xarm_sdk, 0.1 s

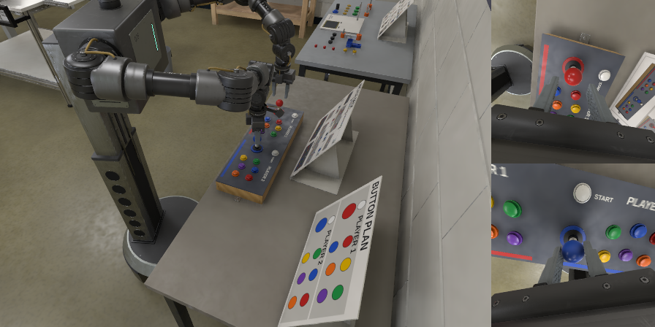R 502 -5 115, 0 0 -100, 10 -99 0, 33. L 591 260 156, 0 0 -100, 96 -30 0, 46. Base. Camera 540 -949 907, -7 71 -70, 100 8 -1
right.set_servo_cartesian([501.6, -5.5, 114.6, 179.7, -0.2, 6.0])
right.set_gripper_position(257)
left.set_servo_cartesian([590.5, 260.5, 156.0, 179.8, 0.2, 72.8])
left.set_gripper_position(358)
base.move(0.0, 0.0, 0.0)

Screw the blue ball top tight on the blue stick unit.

right.set_servo_cartesian([500.5, -5.8, 112.4, 179.7, -0.1, 6.0])
right.set_gripper_position(357)
left.set_servo_cartesian([590.6, 260.4, 156.0, 179.8, 0.2, 72.8])
